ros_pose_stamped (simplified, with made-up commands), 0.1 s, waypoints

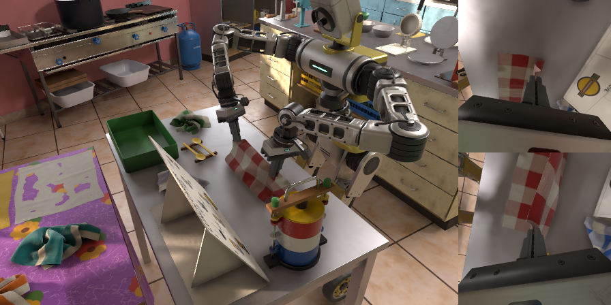R 409 -67 109, -4 33 -94, 88 46 12, 2. L 409 177 109, 14 -14 -98, 99 -1 14, 2. Base. Camera 904 879 757, -36 -75 -56, -89 46 -4
right_pose: {position: {x: 0.4089, y: -0.0670, z: 0.1090}, orientation: {x: -0.502, y: -0.848, z: -0.134, w: 0.104}}
right_gripper: {position: 0.0019}
left_pose: {position: {x: 0.4088, y: 0.1774, z: 0.1091}, orientation: {x: 0.711, y: 0.696, z: 0.000, w: 0.098}}
left_gripper: {position: 0.0017}
base: {forward: 0.0000, left: 0.0000, turn_left: 0.000}

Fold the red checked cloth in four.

right_pose: {position: {x: 0.3969, y: -0.0677, z: 0.1034}, orientation: {x: -0.500, y: -0.850, z: -0.140, w: 0.092}}
right_gripper: {position: 0.0009}
left_pose: {position: {x: 0.3973, y: 0.1771, z: 0.1033}, orientation: {x: 0.711, y: 0.695, z: 0.009, w: 0.107}}
left_gripper: {position: 0.0000}
base: {forward: -0.0007, left: 0.0000, turn_left: 0.000}
